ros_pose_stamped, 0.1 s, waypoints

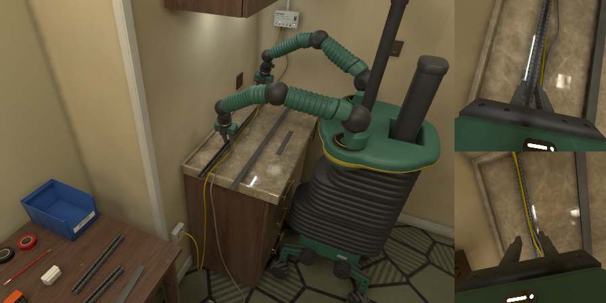R 633 -356 139, 10 -7 -99, -99 -3 -10, 43. L 635 110 73, 1 -33 -94, -100 0 -1, 24. Base. Camera 77 1329 999, 34 -73 -60, -90 -43 1
right_pose: {position: {x: 0.6326, y: -0.3557, z: 0.1392}, orientation: {x: -0.714, y: 0.698, z: -0.062, w: 0.008}}
right_gripper: {position: 0.0427}
left_pose: {position: {x: 0.6353, y: 0.1104, z: 0.0727}, orientation: {x: 0.695, y: -0.699, z: 0.125, w: 0.115}}
left_gripper: {position: 0.0241}
base: {forward: 0.0000, left: 0.0000, turn_left: 0.000}

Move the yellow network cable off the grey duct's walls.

right_pose: {position: {x: 0.6338, y: -0.3589, z: 0.0864}, orientation: {x: -0.712, y: 0.702, z: -0.004, w: 0.012}}
right_gripper: {position: 0.0386}
left_pose: {position: {x: 0.6348, y: 0.1108, z: 0.0730}, orientation: {x: 0.693, y: -0.701, z: 0.124, w: 0.115}}
left_gripper: {position: 0.0154}
base: {forward: 0.0000, left: 0.0006, turn_left: 0.000}
